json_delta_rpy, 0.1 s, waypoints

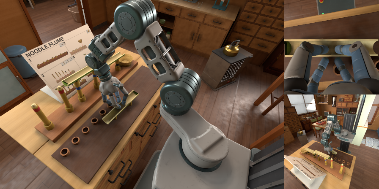R 490 -64 61, -38 -2 -92, 73 61 -32, 29, tips 0 -24 157, 25 0 157, 0 24 157, -24 0 157. Base. Camera 153 318 694, 31 -59 -74, -85 -53 6

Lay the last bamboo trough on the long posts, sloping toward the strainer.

{"arm": {"position": {"x": -1.3, "y": 0.0, "z": -3.0}, "rotation": {"roll": -0.1, "pitch": -0.3, "yaw": -0.3}, "grip": 0.11, "thumb": {"thumb_x": 0.0, "thumb_y": 6.6, "thumb_z": 0.0}, "index": {"index_x": -6.1, "index_y": 0.0, "index_z": 0.0}, "middle": {"middle_x": 0.0, "middle_y": -6.3, "middle_z": 0.0}, "ring": {"ring_x": 6.3, "ring_y": 0.0, "ring_z": 0.0}}, "base": {"forward": 0.1, "left": 0.0, "turn_left": 0.0}}
